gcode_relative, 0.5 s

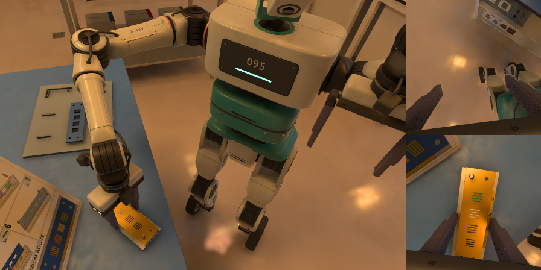R 523 -151 27, 0 0 -100, -100 9 0, 64. L 263 264 315, 0 0 -100, 0 -100 0, 128. Base. Camera 737 162 745, -61 -30 -74, -51 86 7

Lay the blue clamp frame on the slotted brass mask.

T1 G91 G1 X-8.9 Y-19.2 Z29.0 A0.0 B0.0 C-2.0 S63.5
